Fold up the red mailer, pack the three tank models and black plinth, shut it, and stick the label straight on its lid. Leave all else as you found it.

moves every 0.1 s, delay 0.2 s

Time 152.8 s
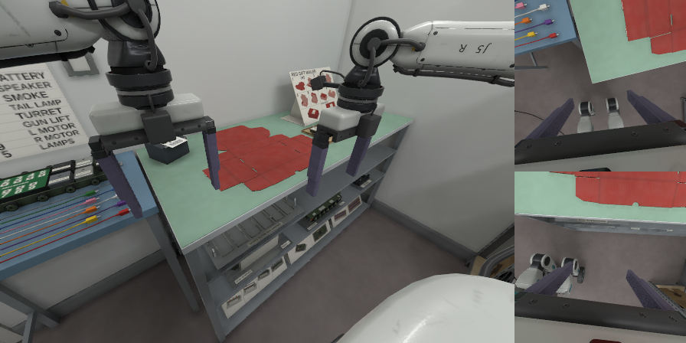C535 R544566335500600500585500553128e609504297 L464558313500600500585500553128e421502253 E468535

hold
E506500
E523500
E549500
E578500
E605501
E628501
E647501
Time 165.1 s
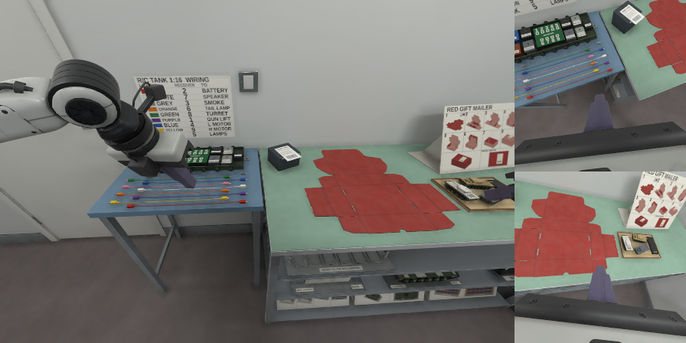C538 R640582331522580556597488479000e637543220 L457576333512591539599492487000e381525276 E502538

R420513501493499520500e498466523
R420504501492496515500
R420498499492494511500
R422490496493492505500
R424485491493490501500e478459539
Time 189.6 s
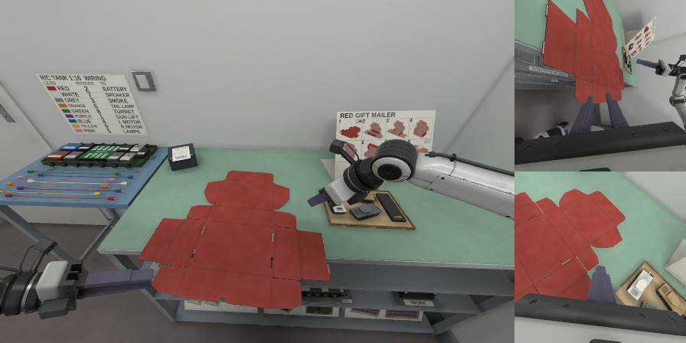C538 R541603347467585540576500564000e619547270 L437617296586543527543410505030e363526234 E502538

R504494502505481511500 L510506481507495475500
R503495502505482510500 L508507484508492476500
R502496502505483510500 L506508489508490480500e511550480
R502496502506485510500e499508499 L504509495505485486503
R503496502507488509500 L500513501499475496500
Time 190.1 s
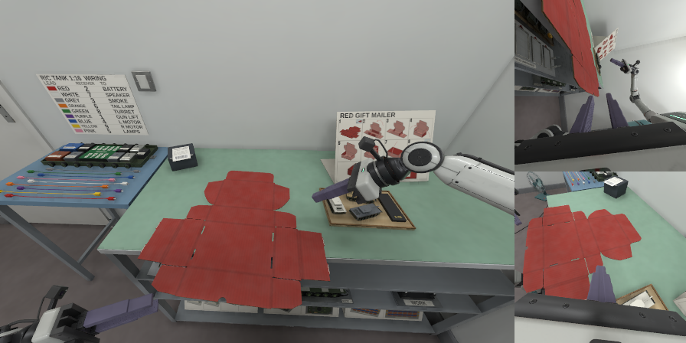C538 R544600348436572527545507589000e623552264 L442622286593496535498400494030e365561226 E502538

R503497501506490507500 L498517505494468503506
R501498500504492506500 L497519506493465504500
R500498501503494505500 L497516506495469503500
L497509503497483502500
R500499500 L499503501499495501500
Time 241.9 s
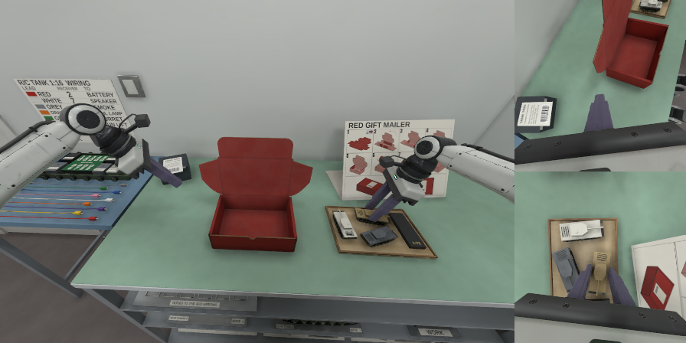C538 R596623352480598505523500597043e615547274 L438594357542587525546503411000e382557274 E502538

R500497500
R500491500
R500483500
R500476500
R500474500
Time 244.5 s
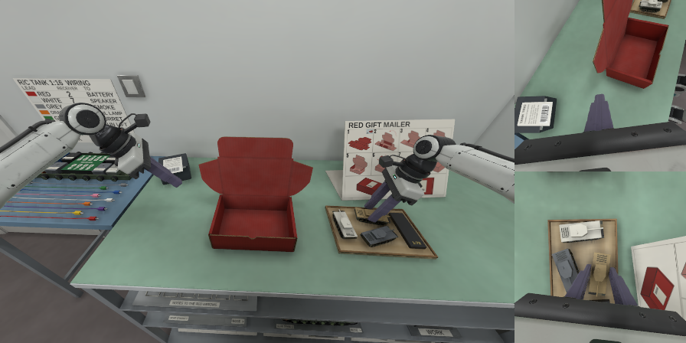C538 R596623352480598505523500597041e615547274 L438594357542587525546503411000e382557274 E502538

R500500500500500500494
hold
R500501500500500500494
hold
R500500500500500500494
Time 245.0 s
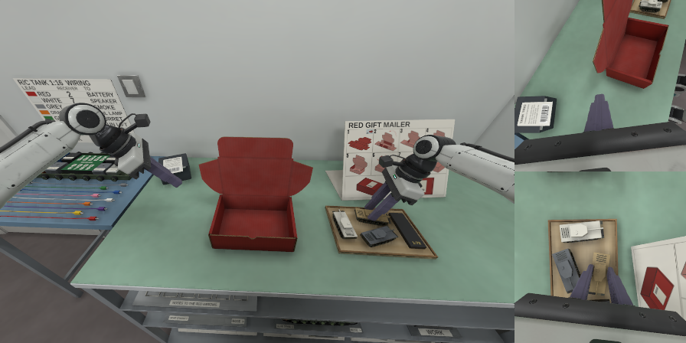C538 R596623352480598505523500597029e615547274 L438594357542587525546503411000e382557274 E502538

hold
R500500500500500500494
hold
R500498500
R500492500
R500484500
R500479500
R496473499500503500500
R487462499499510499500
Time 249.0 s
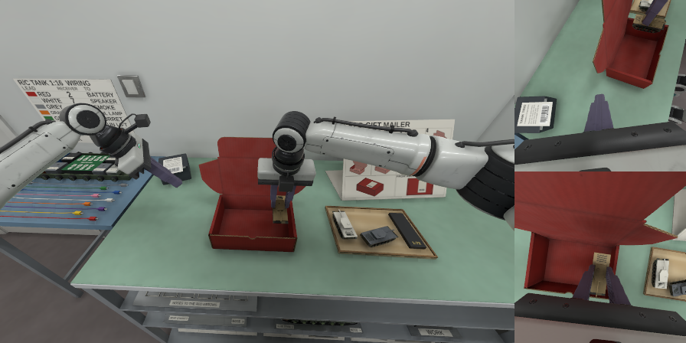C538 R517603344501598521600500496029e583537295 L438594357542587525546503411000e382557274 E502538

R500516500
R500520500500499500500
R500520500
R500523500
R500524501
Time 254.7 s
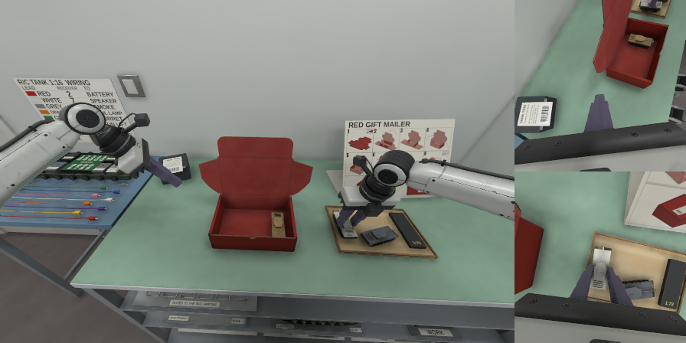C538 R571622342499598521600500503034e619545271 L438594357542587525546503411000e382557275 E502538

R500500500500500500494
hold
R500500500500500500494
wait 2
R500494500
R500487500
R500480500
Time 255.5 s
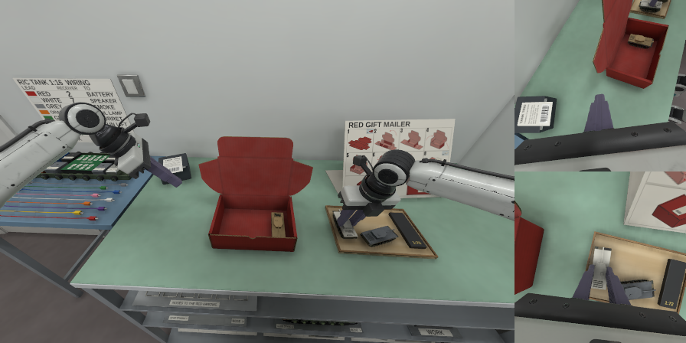C538 R571621342499598521600500503029e619545270 L438594357542587525546503411000e382557274 E502538

R498476500
R489465501
R479458500500501500500e492481512
R473466499500502500500
R470480499499503500500
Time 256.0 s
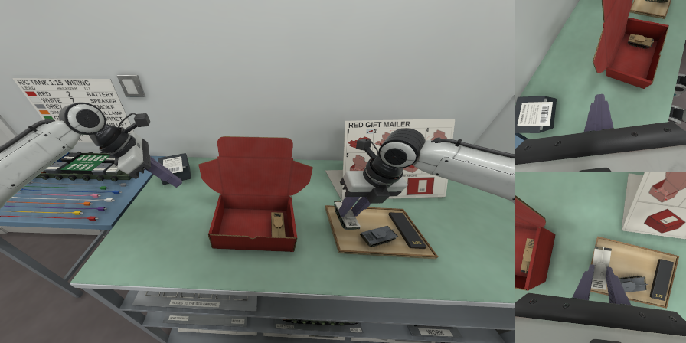C538 R568608342499598521600500502029e619541271 L438594357542587525546503411000e382557275 E502538

R467490499499503500500
R463494500500503500500
R456498500
R450501502500501500500e466498525
R443504504e458498527
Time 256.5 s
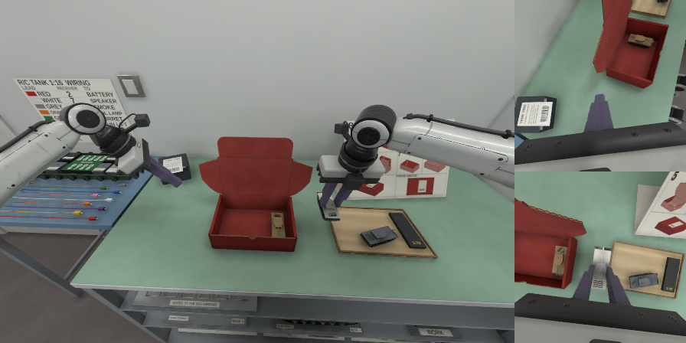C538 R550599341501598521600500497029e610536280 L438594357542587525546503411000e382557275 E502538

R438505505e454500525
R438505505501500501500e450503523
R441505504e451503518
R450504503e456501513
R462504503
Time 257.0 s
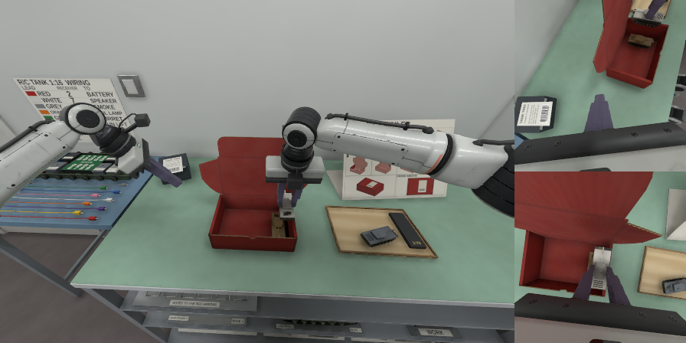C538 R515602344501598520600500496029e581537296 L438595357542587525546503411000e382557274 E502538

R479501503
hold
hold
hold
R500508500
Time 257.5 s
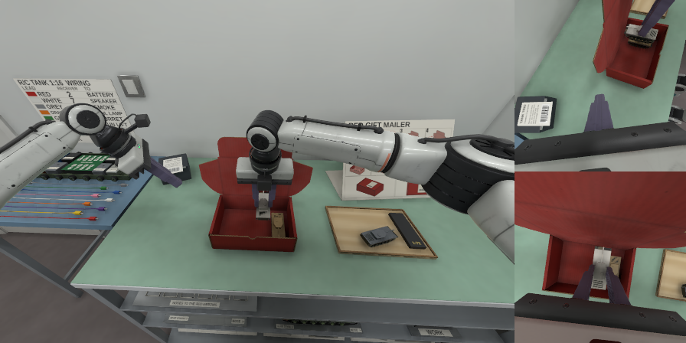C538 R504603345501598521600500496029e571537298 L438594357542587525546503411000e382557274 E502538

R500516500
R500520500
R500521500500501500500
R500523500
R500523500
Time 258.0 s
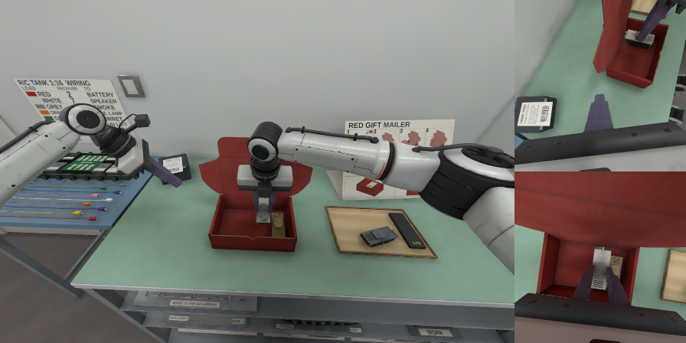C538 R505611345501598521600500496029e571541298 L438594357542587525546503411000e382557274 E502538

R500522500
R500519500e498506500
R500514500
R500509500
R500506500
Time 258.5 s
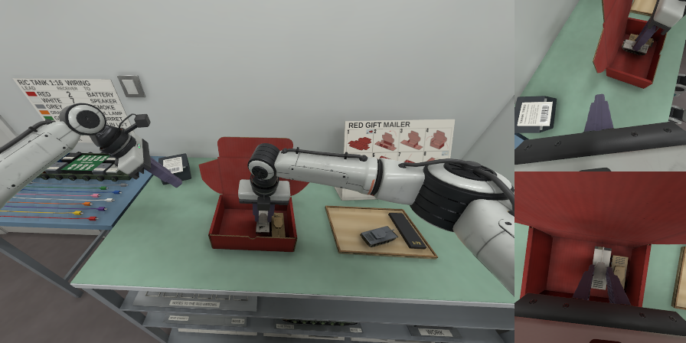C538 R505621345501598521600500496029e571546297 L438594357542587525546503411000e382557274 E502538

R500503500
R500501500
R500501500500500500510
R500500500500500500507
hold
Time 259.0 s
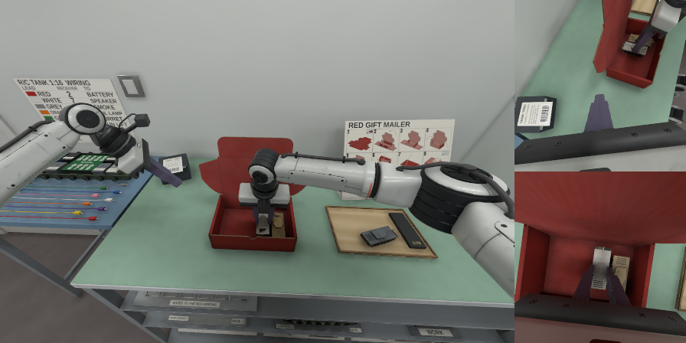C538 R505623345501598521600500495029e571547297 L438594357542587525546503411000e382557274 E502538

hold
hold
hold
hold
hold
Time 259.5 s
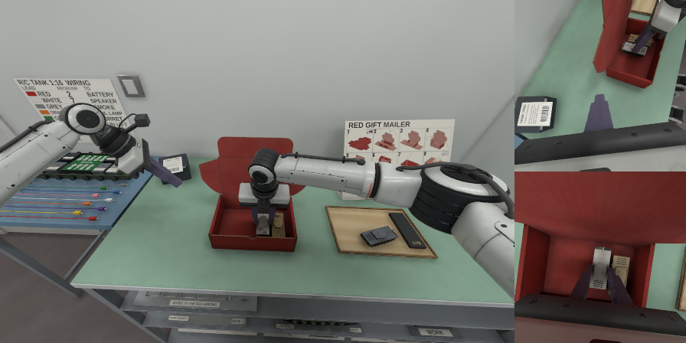C538 R505623345501598521600500496036e571547297 L438594357542587525546503411000e382557274 E502538

R500492500
R500482500
R500476500
R502473499
R512469496
R524467494500500500507
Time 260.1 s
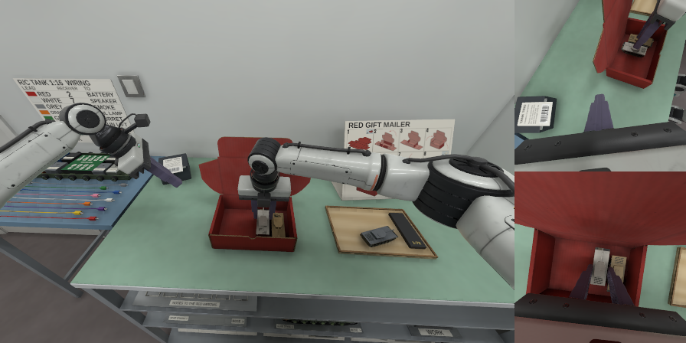C538 R505615345501598521600500496036e571544298 L438594357542587525546503411000e382557274 E502538

R535476496e533485493
R544488498500500500513
R553495499
R558497499501500499507
R560498500
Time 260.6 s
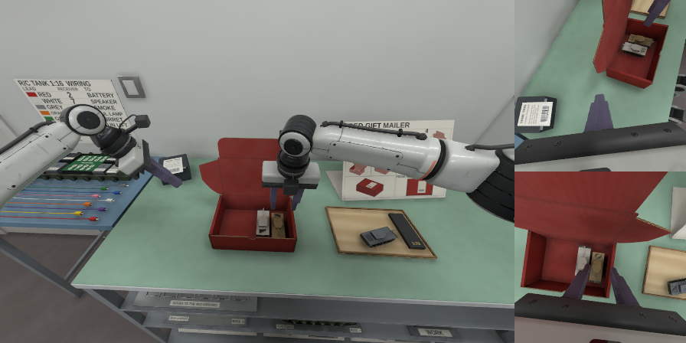C538 R522604343500598522600501496049e586538294 L438595357542587525546503411000e382557274 E502538

R561499500501500499500e543498472 Le500500501
R561501499501501500500e540498470
R562503499501501500500e538500467
R564505499502500499500
R566508498502500499500
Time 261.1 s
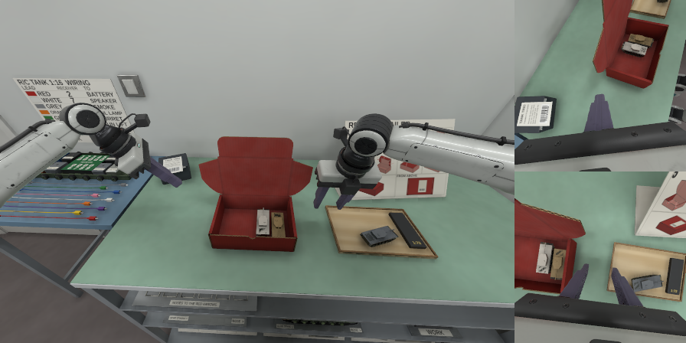C538 R555602342501597524600501495056e610537280 L438594357542587525546503411000e382556274 E502538

R568511498
R568512499502501500500
R565512499
R562512499502501499500e515499471
R557512499502501499500
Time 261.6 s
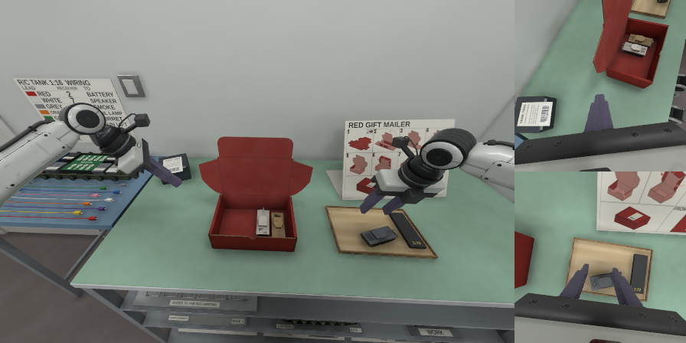C538 R591608341501596528600501495056e627540260 L438594357542587525546503411000e382556274 E502538

R551510499502500499500
R542509499
R532506499501500500500
R518503499501501500500
hold
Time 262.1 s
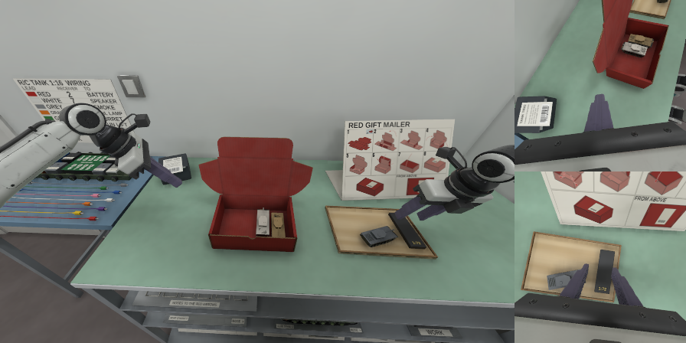C538 R619613341501595530600500495056e632541248 L438594357542587525546503411000e382556274 E502538

hold
hold
hold
hold
R500508500
R500517500
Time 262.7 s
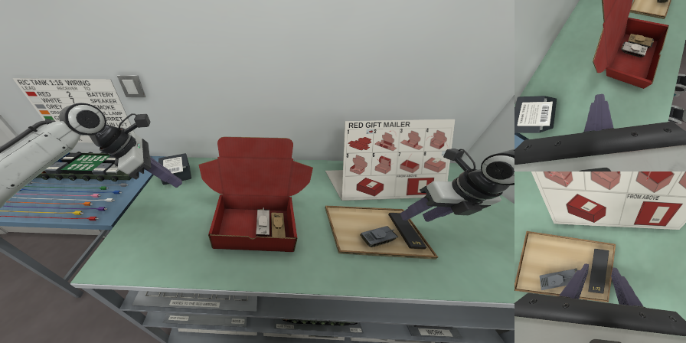C538 R622614341502595531600500494056e633541246 L438594357542587525546503411000e382556274 E502538

R500521499
R499519500
R500515500
R500513500
R500510500
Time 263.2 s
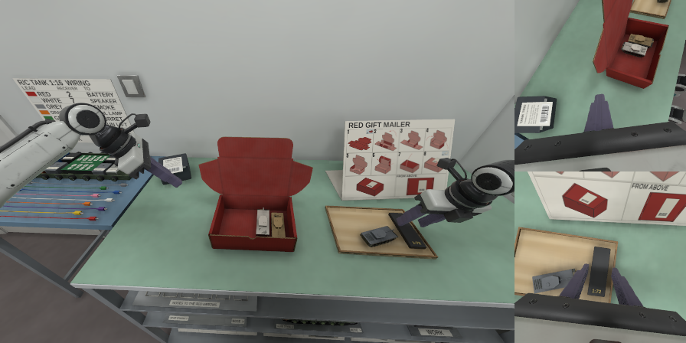C538 R622622341502595531600500494056e633543247 L438594357542587525546503411000e382556274 E502538

R500507499
R497504500
R494503500
R495503501
R498504500
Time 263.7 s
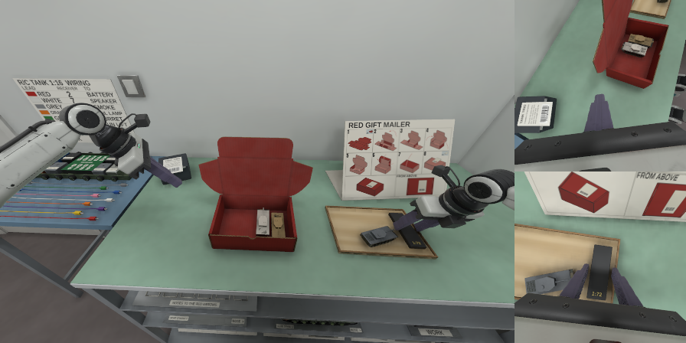C538 R621626341502595531600500494056e632544248 L438594357542587525546503411000e382556274 E502538

hold
R500501500
R500500500500500500495
R500500500
hold
hold
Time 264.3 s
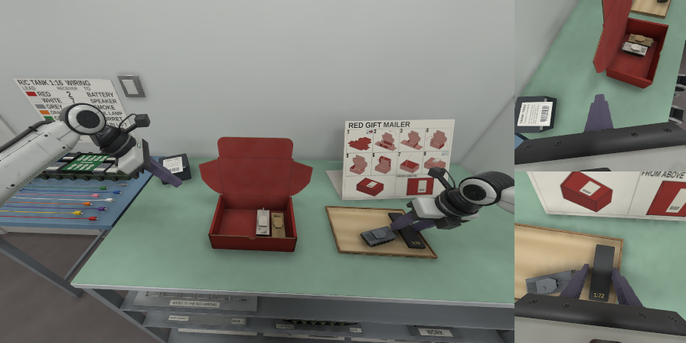C538 R620628341502595531600500494056e632545249 L438594357542587525546503411000e382556274 E502538

R500500500500500500495
hold
R500500500500500500495
hold
R500500500500500500495
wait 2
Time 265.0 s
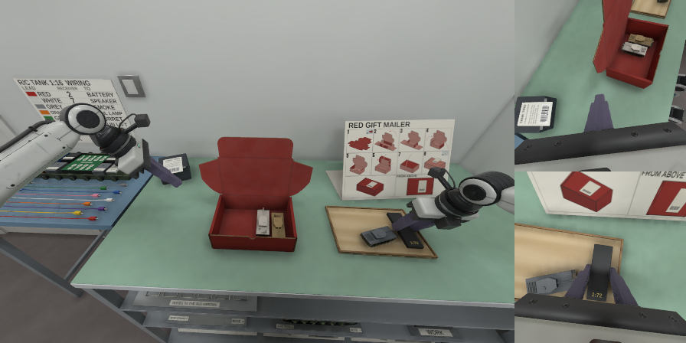C538 R620628341502595531600500494045e632545248 L438594357542587525546503411000e382556274 E502538

R500493500
R500486500
R500481500
R498476500
R490465501
R479458500e500488503
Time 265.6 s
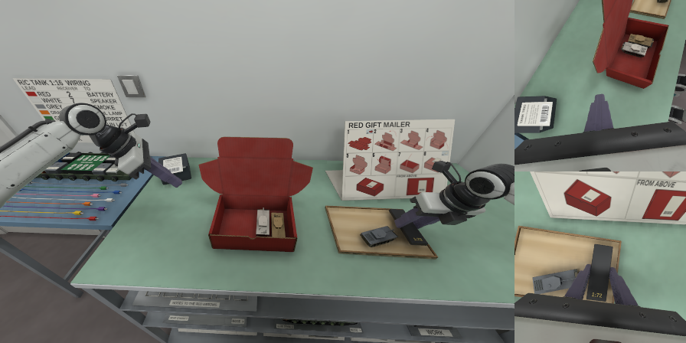C538 R620620341502595531600500494045e633543247 L438594357542587525546503411000e382556274 E502538

R468468500e498489507
R460485500500499500500
R452494500
R445495501
R440495501
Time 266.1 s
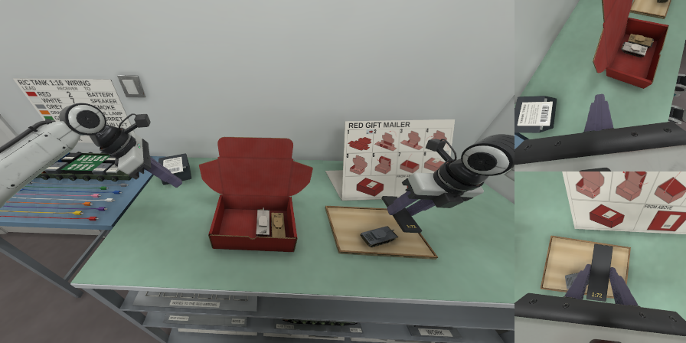C538 R604607341502595531600500494045e632539250 L438594357542587525546503411000e382556274 E502538

R437496500500499500500e483497532
R435498500e479497534
R434498501e474498537
R436499501e471498537
R438499502
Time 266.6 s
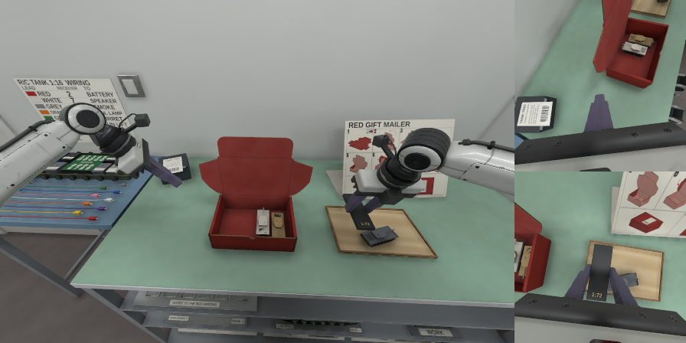C538 R571605341502595531600499495045e624539265 L438594357542587525546503411000e382556274 E502538

R439500502
R439501503
R438502504500499501500
R436502504e449500529
R435503504e446500525
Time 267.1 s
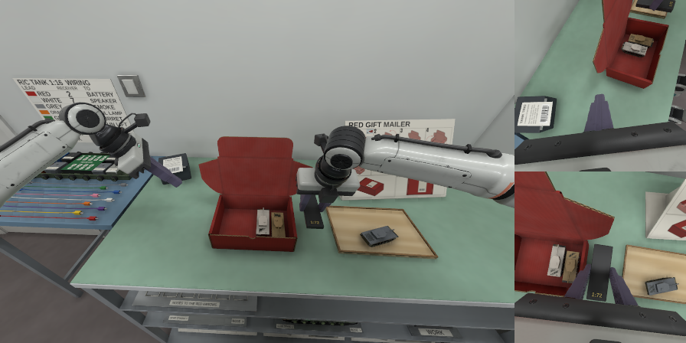C538 R533605342502595531600500495045e599539288 L438594357542587525546503411000e382556274 E502538

R436503504e443501521
R438503504e445501515
R441503504
R446503504
R452504503
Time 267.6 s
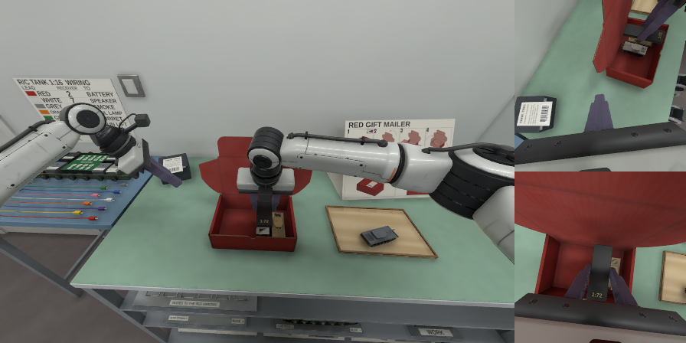C538 R499607345502595530600500496045e568540298 L438594357542587525546503411000e382556274 E502538

R461502503
R470501503
R483501502
hold
hold
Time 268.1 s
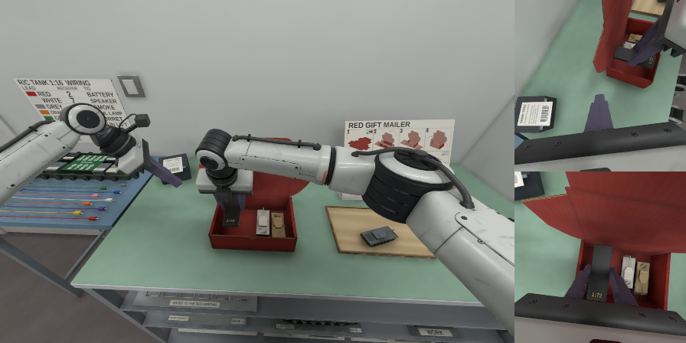C538 R480608346501595531600500496045e550541298 L438594357542587525546503411000e382556274 E502538

hold
R500507500
R500515500
R500520500
R500521500500499500500e497508500
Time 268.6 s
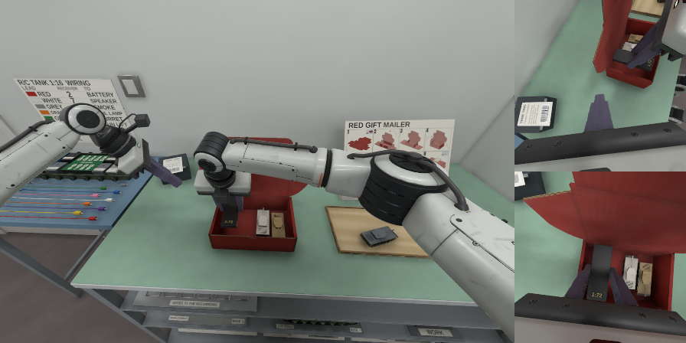C538 R480610346501595531600500496045e549542298 L438594357542587525546503411000e382556274 E502538

R500523500e499507499
R499524500
R499522500
R500519500
R500514500
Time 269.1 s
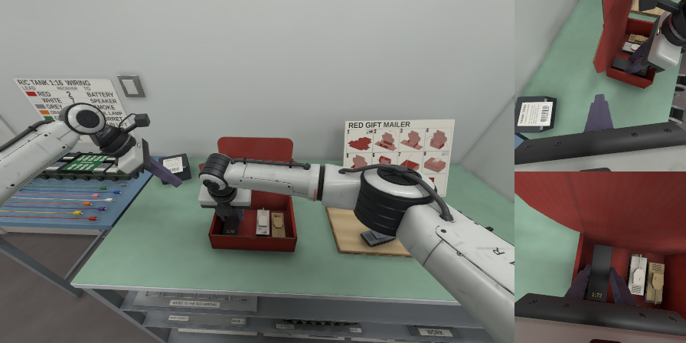C538 R480622346501595531600500497045e548547297 L438594357542587525546503411000e382556274 E502538

R500509500
R500506500
R500504500
hold
R500500500500500500510
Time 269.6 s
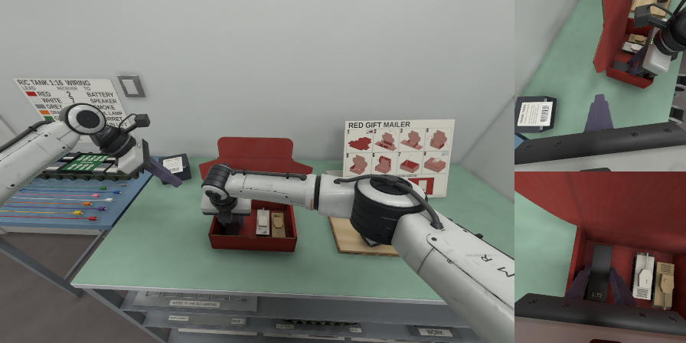C538 R480629346501595531600500497045e547551296 L438594357542587525546503411000e382556274 E502538

R500500500500500500507
hold
hold
hold
hold
hold
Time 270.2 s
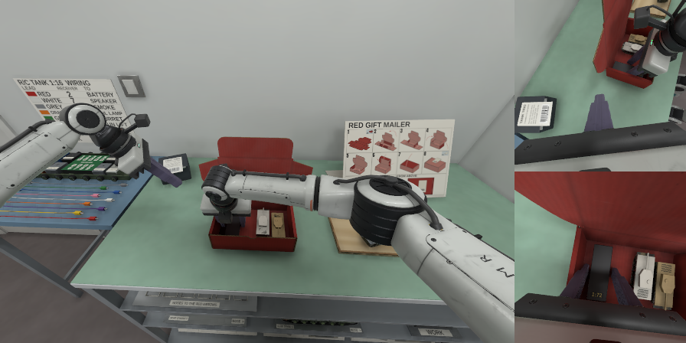C538 R480629346501595531600500497055e547552296 L438594357542587525546503411000e382556274 E502538

hold
R500488500
R500475500
R501467500
R502465499
R511460497e514477504
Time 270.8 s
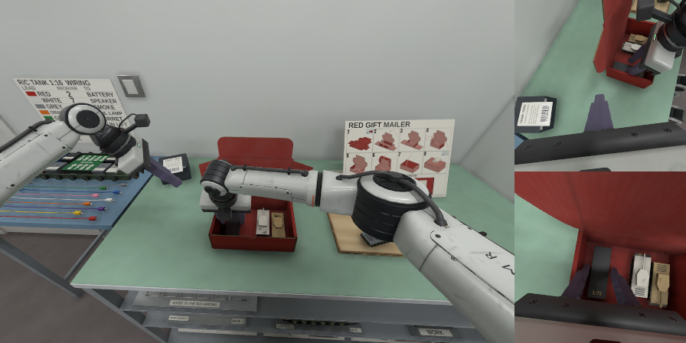C538 R480622346501595531600500497052e549548297 L438594357542587525546503411000e382556274 E502538

R523460494e527475504
R535472495500501500500
R542488498499503500497
R549496499499504500500
R555497499498506500500
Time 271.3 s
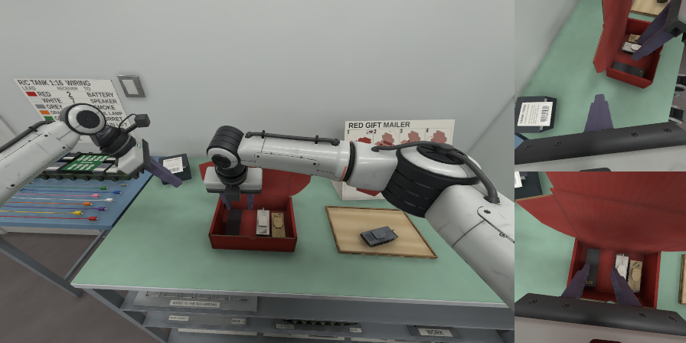C538 R489604344501595531600500496052e559539299 L438594357542587525546503411000e382556275 E502538

R560498498498508501500e551497490
R563499498498509501500e551496486
R563499499498510501500
R562499499497511501497
R559500498497512501500
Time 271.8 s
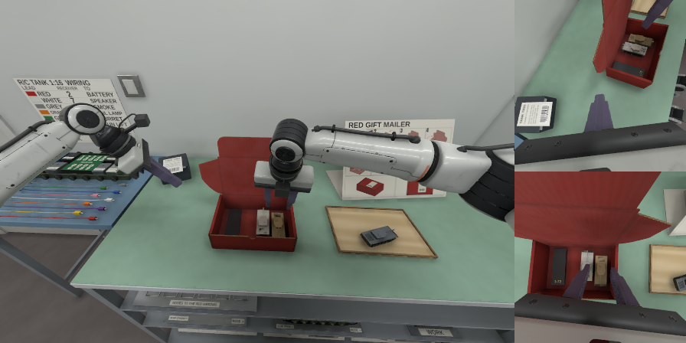C538 R519602343503596529599502484049e586538294 L438594357542587525546503411000e382556274 E502538

R556500498498513501500
R554501496498515501500e530498479
R552502494497519501500e526496480
R551504492497524501500
R551506491497528501500
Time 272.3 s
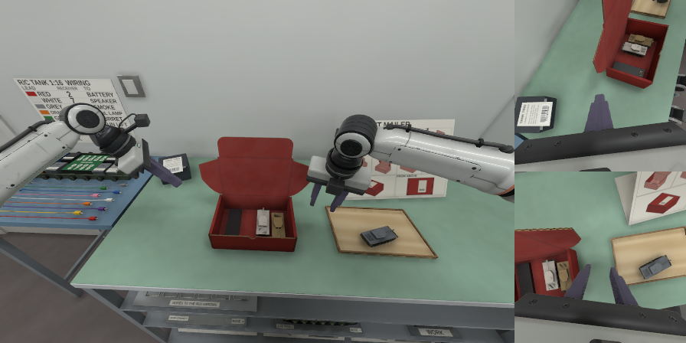C538 R551602342506597524592504461046e608539282 L438594357542587525546503411000e382556274 E502538

R550508489497530500500
R547509487497531500500
R543509487498530499500
R539507489499528498500
R532506491499523498500
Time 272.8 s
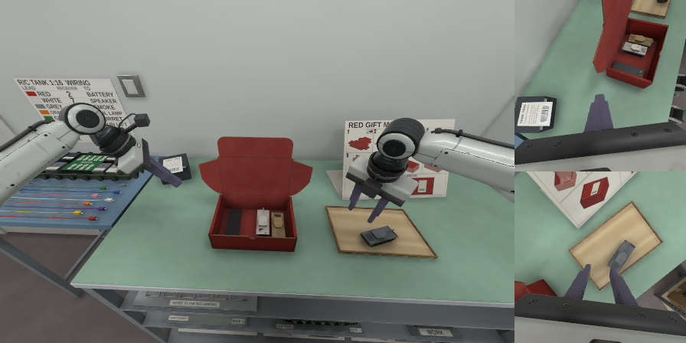C538 R581606336515598512556502417046e620540270 L438594357542587525546503411000e382556274 E502538

R525505493499518499500e506499492
R514503496500510499500e503498496
Re501497499
hold
R499499500
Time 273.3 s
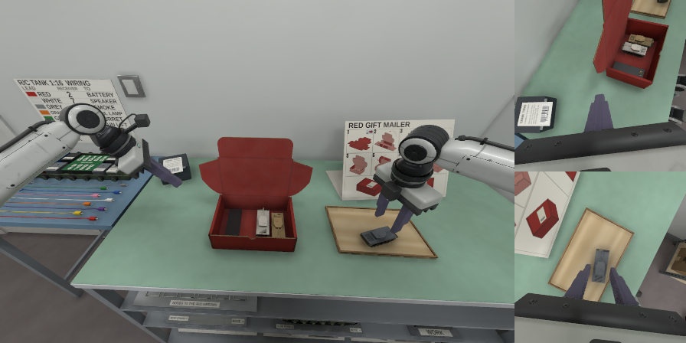C538 R594609332520598505526500403046e623541266 L438594357542587525546503411000e382556274 E502538

R500501500
R500507499
R500515498
R500519498500501500500
R500519498
